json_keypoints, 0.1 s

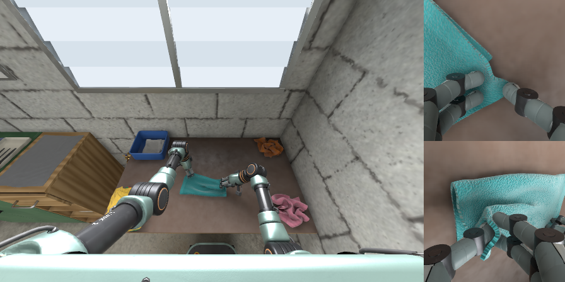R 447 -63 56, 6 59 -81, -2 81 59, 0, tips 0 -7 146, 12 6 148, -12 3 147. L 545 147 19, -9 -6 -99, 84 53 -11, 19, tips 0 17 144, 12 -18 146, -12 -19 146. Base. Head 0 50. Camera 130 0 826, 64 0 -77, 0 -100 0
{"right": {"points": [439.6, -133.8, 153.4, 447.2, -71.6, 50.6, 446.8, -55.4, 62.4], "thumb": [0.0, -7.1, 145.7], "index": [11.5, 5.8, 147.9], "middle": [-11.5, 2.5, 146.7]}, "left": {"points": [556.3, 153.5, 137.9, 561.6, 156.8, 16.5, 528.9, 136.5, 20.7], "thumb": [0.0, 17.3, 143.7], "index": [11.5, -18.3, 146.1], "middle": [-11.5, -18.8, 146.3]}, "base": [0.0, 0.0, 0.000], "head": [0.001, 0.874]}

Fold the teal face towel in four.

{"right": {"points": [440.1, -133.8, 153.4, 447.8, -71.6, 50.6, 447.3, -55.4, 62.4], "thumb": [0.0, 25.2, 124.0], "index": [11.5, -22.5, 131.1], "middle": [-11.5, -22.9, 131.7]}, "left": {"points": [555.6, 153.3, 134.9, 558.2, 155.4, 14.0, 532.8, 139.6, 16.9], "thumb": [0.0, 11.3, 141.7], "index": [11.5, -12.3, 144.1], "middle": [-11.5, -11.8, 144.3]}, "head": [0.001, 0.872]}
